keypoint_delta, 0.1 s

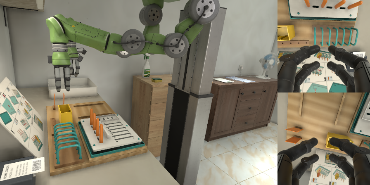R -369 219 1027, -1 100 1, 67 1 -75, 21, tips 19 -18 147, 18 19 146, -18 18 147, -18 -19 146. L -311 225 757, 6 99 -11, 44 -13 -89, 14, tips 18 15 147, 18 -15 147, -18 -15 147, -18 15 147. Base. Camera 1274, 2 28 96, 100 -7 0

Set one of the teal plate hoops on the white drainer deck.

R493504514504500494498499500i500499500m500500499r500500500 L493500514499499502503499493t500499500i500500500m500499500r500500500 B500498499
